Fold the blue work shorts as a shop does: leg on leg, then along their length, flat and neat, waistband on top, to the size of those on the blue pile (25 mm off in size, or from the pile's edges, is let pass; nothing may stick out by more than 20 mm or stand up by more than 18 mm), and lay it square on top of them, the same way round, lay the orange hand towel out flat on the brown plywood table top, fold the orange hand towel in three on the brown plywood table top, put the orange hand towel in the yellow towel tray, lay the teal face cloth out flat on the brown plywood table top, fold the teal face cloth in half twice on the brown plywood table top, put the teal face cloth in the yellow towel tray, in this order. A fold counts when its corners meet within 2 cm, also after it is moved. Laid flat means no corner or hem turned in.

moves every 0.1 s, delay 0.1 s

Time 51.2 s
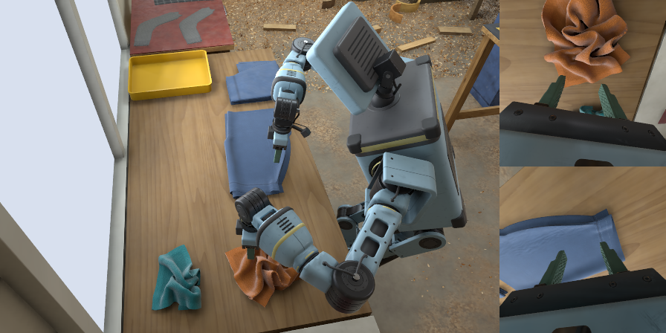C549 R522770499491600501492500400060e547712574 L500769403500600500490500400060e555721349

R486520473502492505503
R485523471502491506500
R484523471501491507500
R484522471501491506500
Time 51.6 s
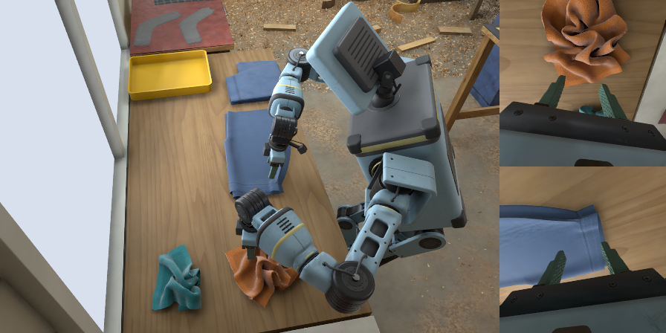C549 R515778487482598502504503400063e543716562 L500769402500600500490500400060e555721349

R485521472502491506500
R488518476502492505500
R491512483501495504500
R495506491500497503500
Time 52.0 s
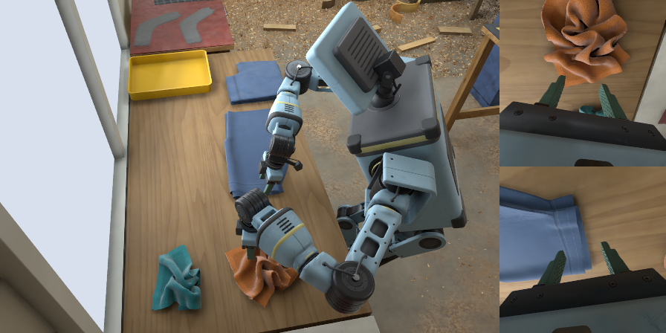C549 R509787476475597503516507401063e541721550 L500769402500600500490500400060e555721349

hold
hold
hold
R499506502500501498500
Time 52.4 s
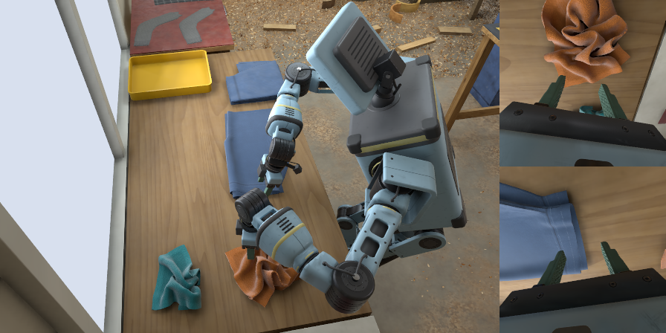C549 R508788475473596502517507402063e541722548 L500769403500600500490500400060e555721349

R498511505500501496500
R497514506500501496500
R497514506501501496500
R498514506501501496500
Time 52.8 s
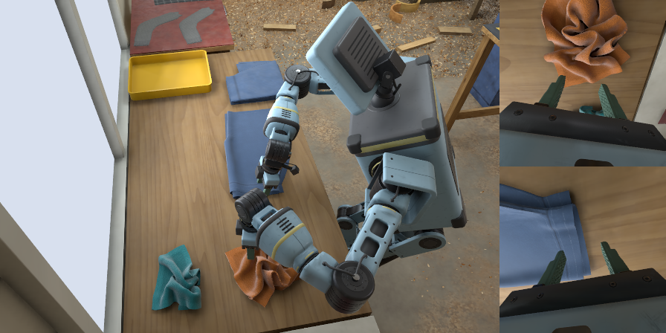C549 R507792477478597503516506402063e541725548 L500769402500600500490500400060e555721349

R499512505501500497500
R499508503500500498500
hold
hold
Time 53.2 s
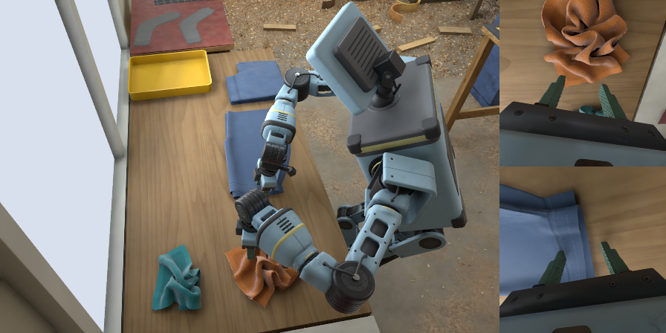C549 R507797479482598504516506402063e541728548 L500769402500600500490500400060e555721349

hold
R499500500
R499502501
R500503500
R500504500
R499504500
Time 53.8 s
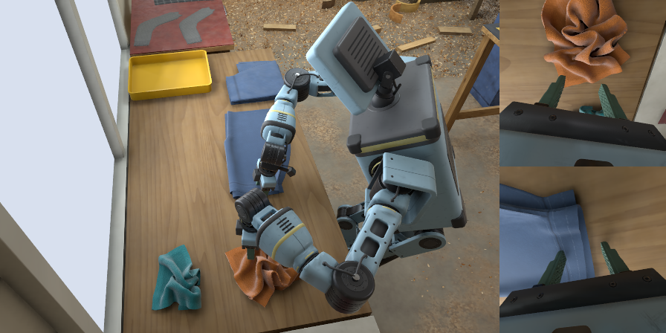C549 R507797479482598503516506401063e541728548 L500769402500600500490500400060e555721349

R499503500
R499503500
R499504500
R499504500
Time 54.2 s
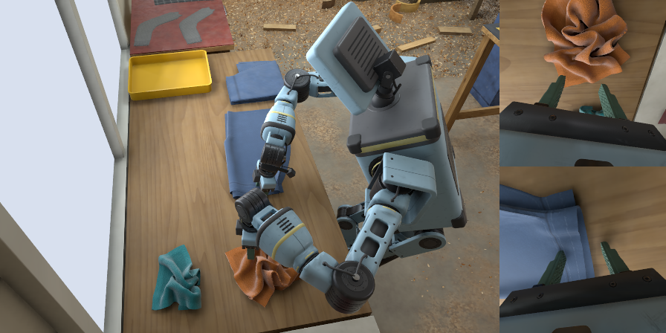C549 R507799479482598503516506401063e541729548 L500769402500600500490500400060e555721349

hold
hold
hold
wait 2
R499504501499500500493
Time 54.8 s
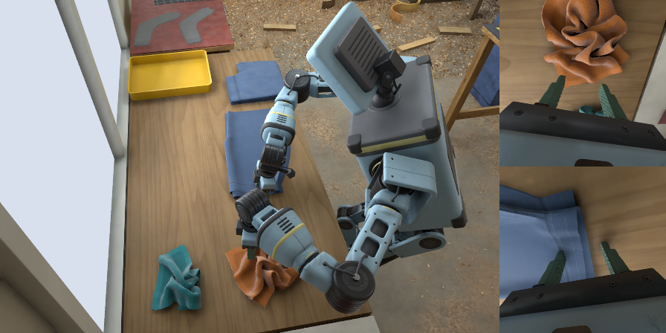C549 R506799479482598504516507401063e541729547 L500769402500600500490500400060e555721349

R499503503
R500503503499500500491
R499503503
R500503502499499500492
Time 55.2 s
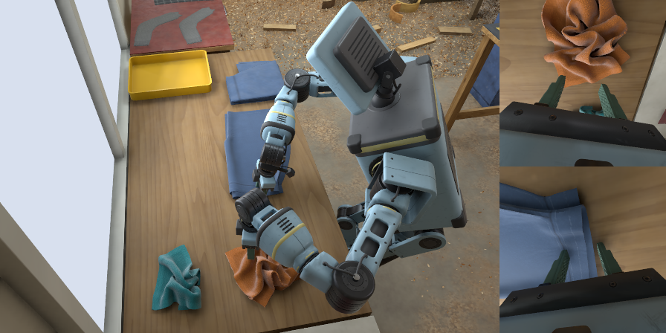C549 R506799480482598504515507401048e542729548 L500769403500600500490500400060e555721349

R500503503
R500504503500500500490
R499503504
R500503503499500499492
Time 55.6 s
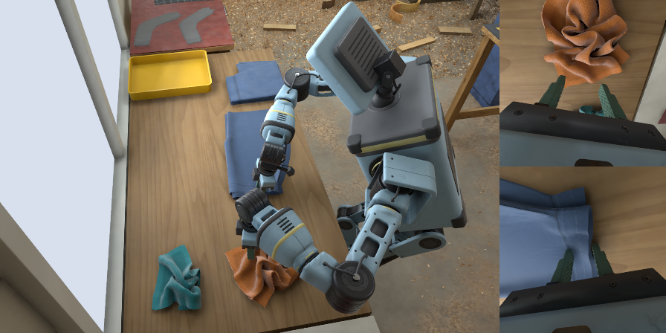C549 R506799481481598504516507402032e542729550 L500769402500600500490500400060e555721349

R500503504
R500504505500500500490
R499504505500500500500
R499503505500500499492
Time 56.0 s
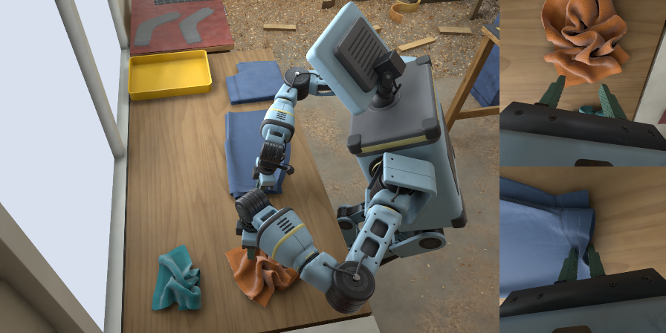C549 R506799482481598504516507401017e542729551 L500769402500600500490500400060e555721349

R500503505
R500504505500500500494
R499504505500500500495
R499503505
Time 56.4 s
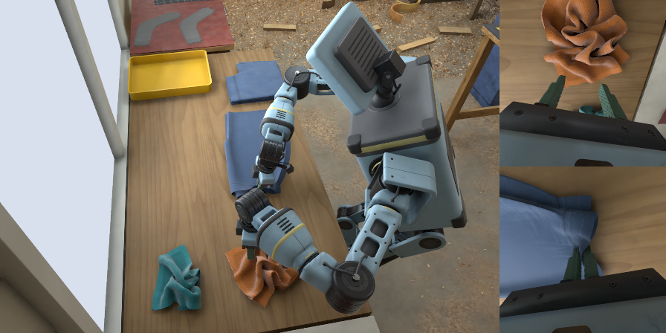C549 R506799484482598503516506401007e542729552 L500769402500600500490500400060e555721349

hold
hold
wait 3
R500499500501500500500
R501497499502500500500
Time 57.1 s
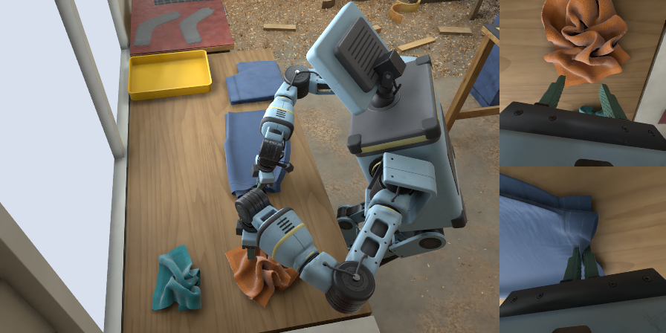C549 R505798485482598503516506401007e542729553 L500769402500600500490500400060e555721349

R501494497503500501500
R502491495503500501500
R502489493503500501490
R501490492
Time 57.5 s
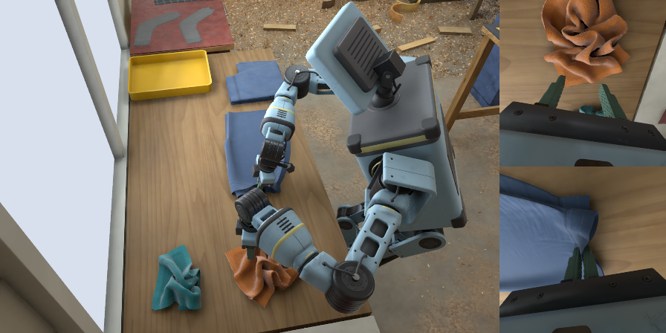C549 R506796483481598507516510402006e541727551 L500769403500600500490500400060e555721349

R501491490502500500500
R502492489502500500500
R502494490502499500500
R501496493
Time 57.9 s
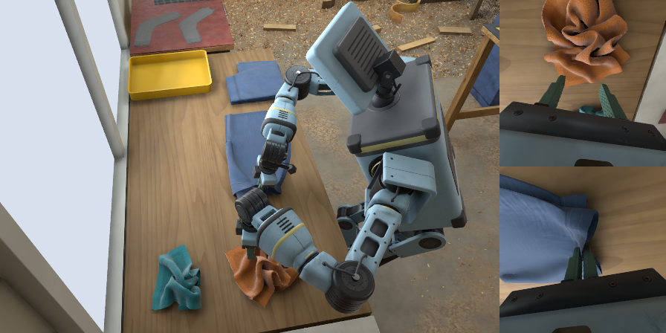C549 R507792479481598510516513402005e541724545 L500769403500600500490500400060e555721349

hold
hold
hold
hold
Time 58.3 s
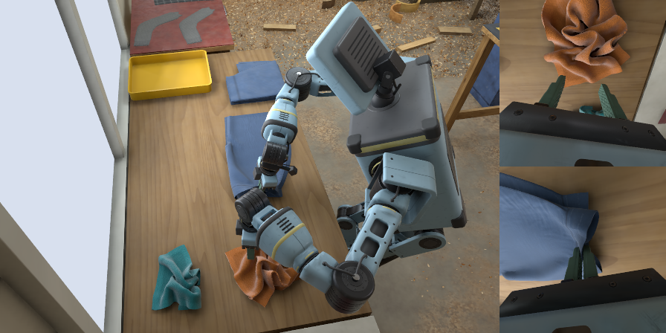C549 R507791478481598511516514402005e541724543 L500769402500600500490500400060e555721349

hold
L503501505503499500500
L507502510507498500500
L510503516512496501500
L513503520515495501500
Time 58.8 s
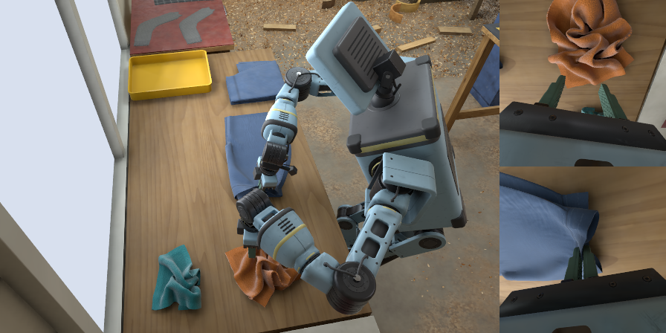C549 R507791478481598511516514402005e541724543 L502769405500600505491505400060e557721349

L514503522515495500500
L514503523516495501500
L514503523516495501500
L514503522516495501500
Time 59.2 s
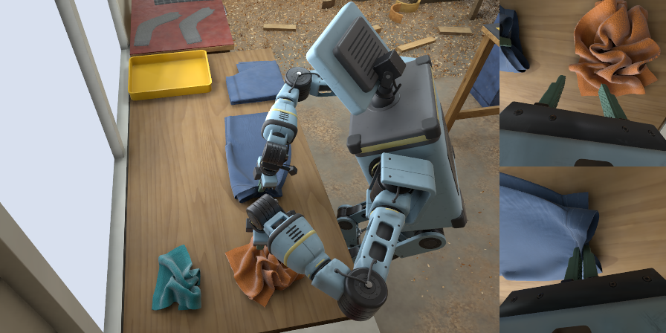C549 R507791478481598511516514402005e541724543 L507771414497596527499527404060e563722345

L513503522516495501500
L513503521516495500500
L514503522516495500500
L514502522516495501500
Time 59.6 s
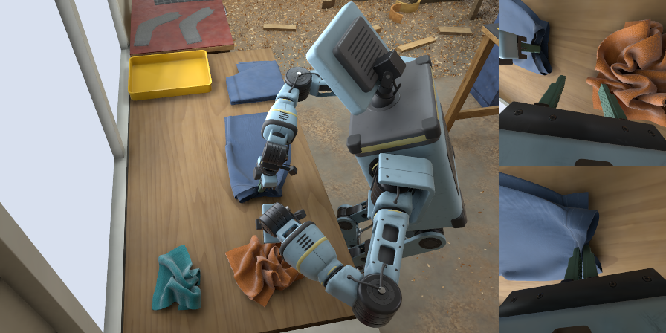C549 R507791478481598511516514402005e541724543 L514772424494587549506549413060e571723342

L514502521516495501500
L513502520516495501500
L510501517513496501500
L507501512509497500500
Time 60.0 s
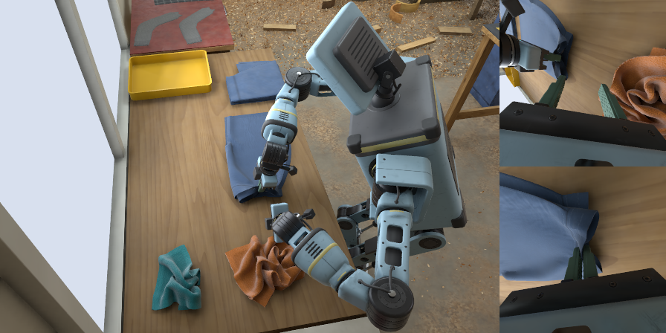C549 R507791478481598511516514402005e541724543 L519773433488573567511568428060e578723340

L504500506505499500500
hold
L500500500
hold
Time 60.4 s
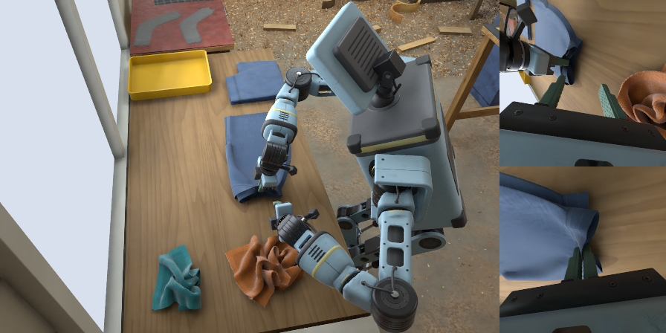C549 R507791478481598511516514402005e541724543 L522773437486567573512574434060e580723340

hold
R500503501
R499506502499500500500
R499510504498500500500
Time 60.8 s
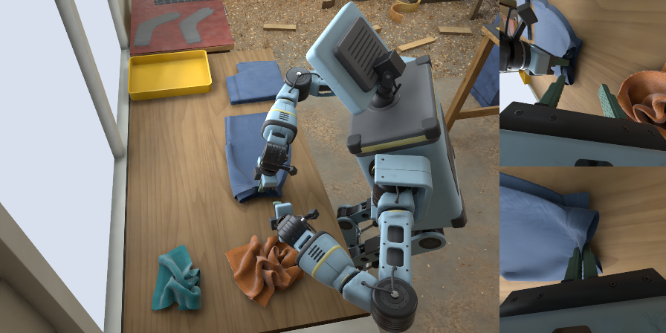C549 R507792478481598511516514402005e541724544 L521773437486567573512574434060e580723340

R500511504498500500500
R500510502497500500500
R500507500497501499510
R501504498499501498509
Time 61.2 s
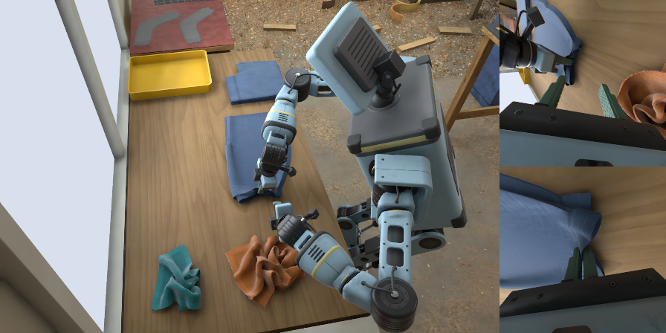C549 R507796479481598507516510402005e541727546 L521773437486567573512574434060e580723340

R501501496500500496524
R502499492500500495500
R502499490501501494535
R503498489501501493500
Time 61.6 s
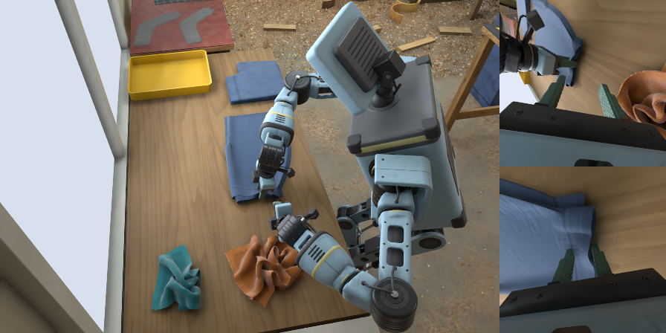C549 R507796477487599507516509402039e541728544 L521773437486567573512574434060e580723340

R503497490501500493516
R503498493501500494500
R502499495501500495500
R501499498
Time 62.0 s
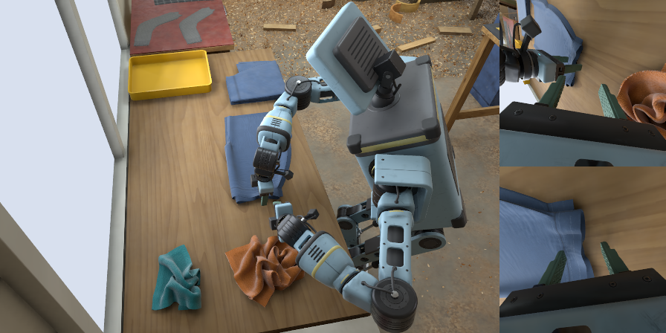C549 R508795473497600508516509402062e542729538 L521773437486567573512574434060e580723340

hold
hold
hold
R499501503
R499502507
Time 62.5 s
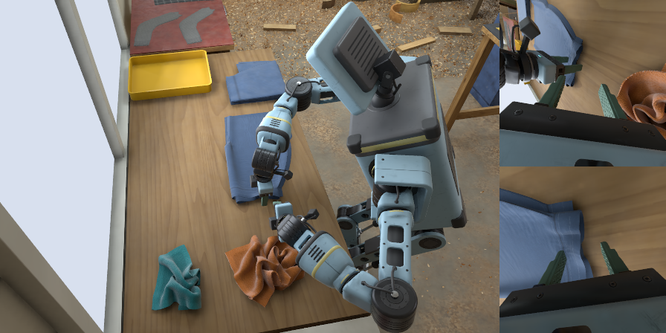C549 R509795473498600509516509402062e542729537 L521773437486567573512574434060e580723340

R499502508
R499502508500501500500
R499502508
R500502508
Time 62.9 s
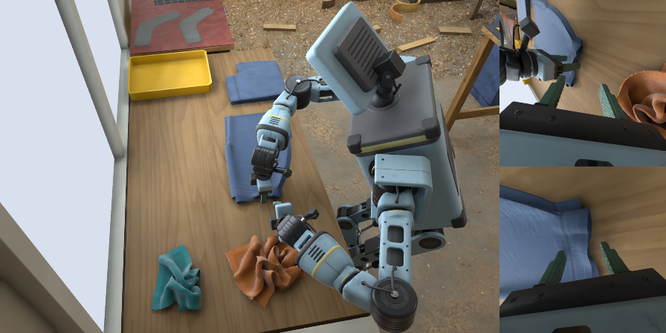C549 R508796476498600509516509402062e542730539 L521773437486567573512574434060e580723340

hold
hold
R500500500
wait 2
R500502500
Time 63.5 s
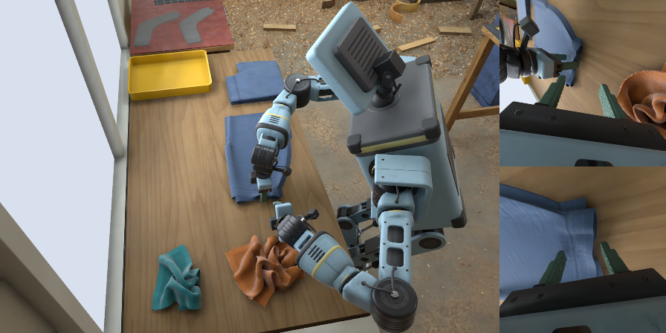C549 R508796478498600509516509402062e542730542 L521773437486567573512574434060e580723340

R500503500
R500504500
R500504500
R500504500
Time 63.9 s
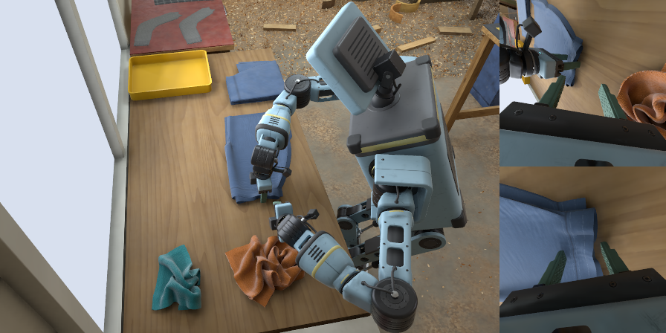C549 R508798478498600509516509402062e542730541 L521773437486567573512574434060e580723340

R500503501
R500503501
R500504500
R500504500
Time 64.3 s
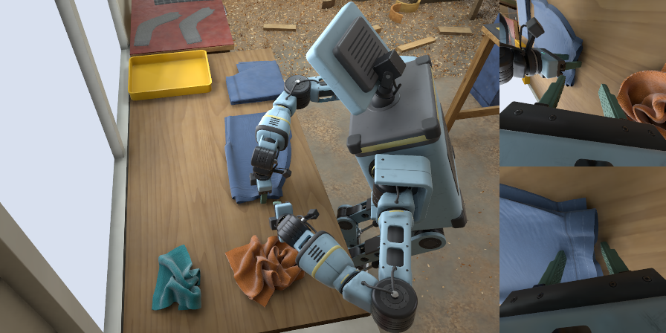C549 R508799478498600509516509402062e542731541 L521773437486567573512574434060e580723340

R500504500
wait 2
R500504501500500500494
R499503502
R499503504501500500489
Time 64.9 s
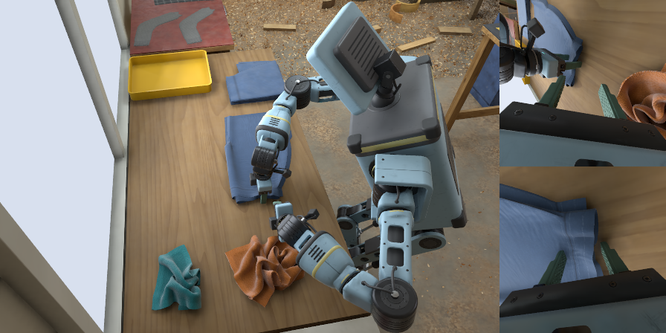C549 R508799478498600508516508402061e542731542 L521773437486567573512574434060e580723340

R499503505
R499503504501500500493
R499503505
R500503504501500500494
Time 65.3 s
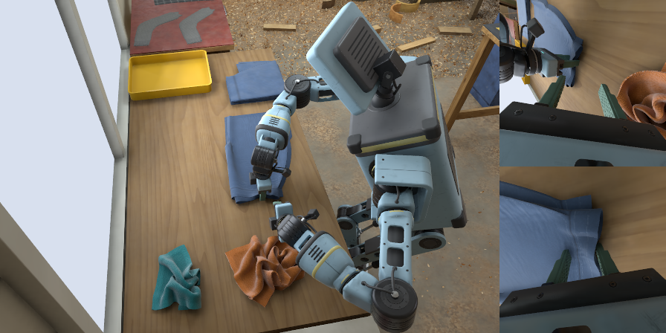C549 R508799479498600509515509402043e542731543 L521773437486567573512574434060e580723340

R499503505502500500500
R499503504502500500494
R499503505502500500500
R499503505503500500493
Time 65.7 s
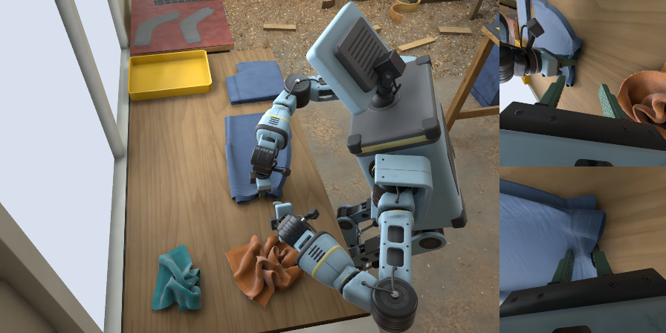C549 R508799481498599512515512402032e542731543 L521773437486567573512574434060e580723340

R499503505503500501500
R500503504503500501494
R499503505504500501500
R499503504505500500493
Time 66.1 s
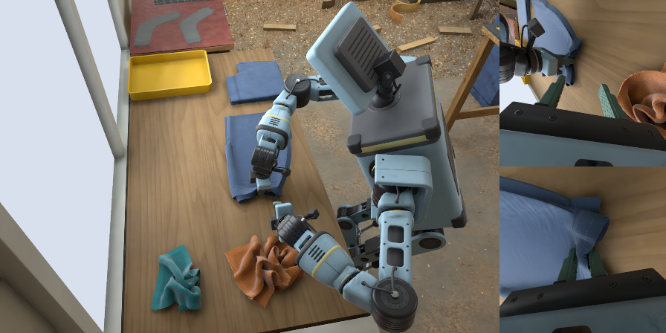C549 R507799483497599516515516402019e542730542 L521773437486567573512574434060e580723340

R499503505505500500500
R499503504503500501493
R499503505
R500503504501500500494
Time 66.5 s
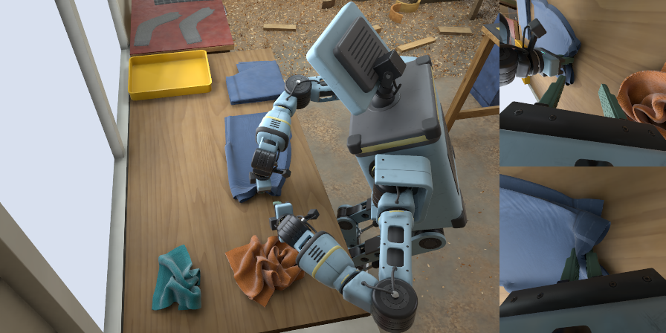C549 R507799484496598521515522404013e542729540 L521773436486567573512574434060e580723340

R500503503501500499494
R500503502501500499494
R500504502500500500500
hold
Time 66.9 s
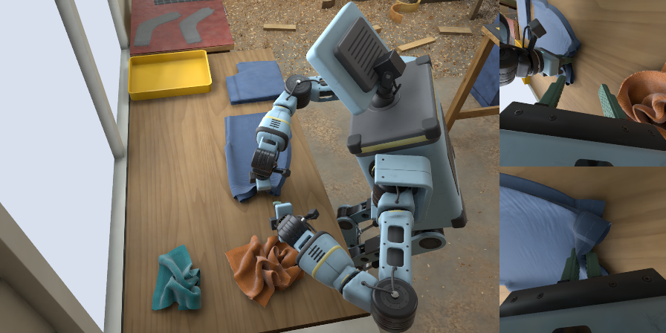C549 R507799484496597522515523404012e542729540 L521773437486567573512574434060e580723340

hold
hold
hold
R500499500
R500496499499500499500
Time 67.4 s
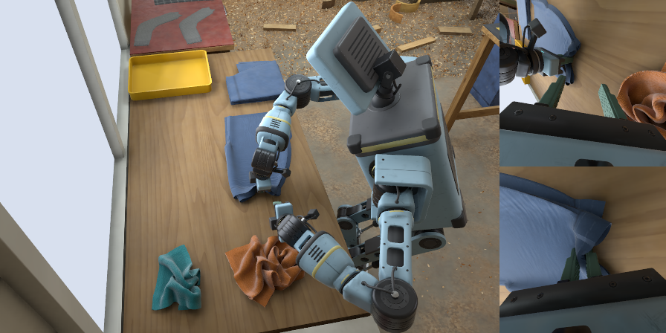C549 R507799484496598522515522404012e542729540 L521773437486567573512574434060e580723340

R501493497498500499500
R501489495498500499500
R501487492497500499500
R501488490496500499500
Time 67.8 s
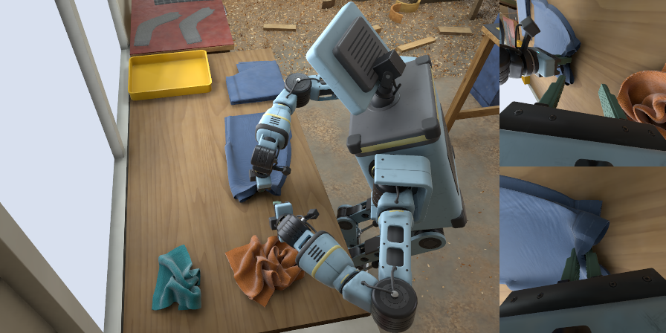C549 R507795483497598519516519403012e541728540 L521773437486567573512574434060e580724340

R502490488496500499500
R502490487496499500500
R502493489497499500500
R502495491498500500500
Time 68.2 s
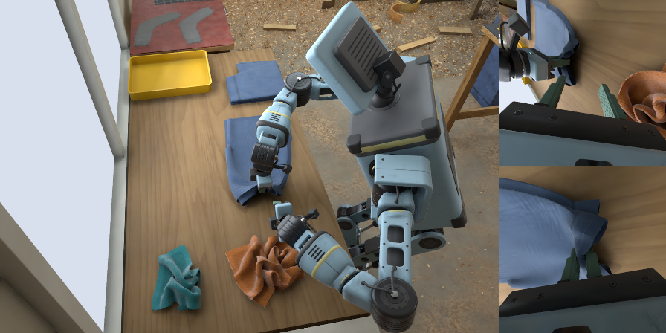C549 R508791478498599514516514402012e541726539 L521773437486567573512574434060e580723340

hold
hold
hold
hold
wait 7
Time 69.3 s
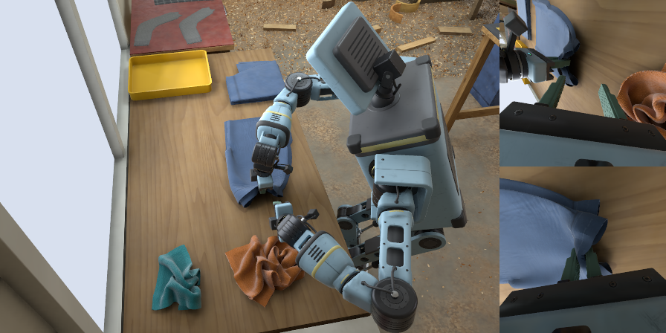C549 R508790476498599513516513402012e541726539 L521773437486567573512574434060e580723340

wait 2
R500499500
R499495503499500499500
R498489507498500499500
R497483512497500500500
R496479516496500500500
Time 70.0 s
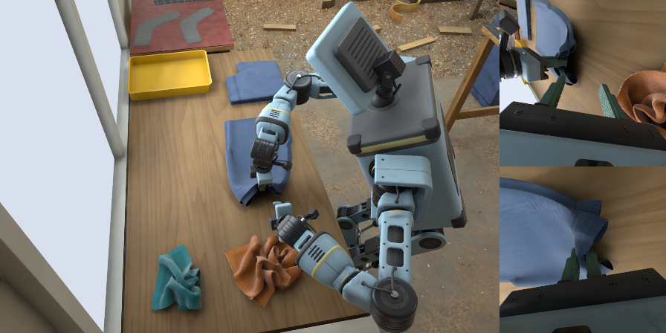C549 R508787478499599511516511402012e541725541 L521773437486567573512574434060e580723340

R496478518495499499500
R496478519496499499500
R495479519496500499500
R495480520496500499500
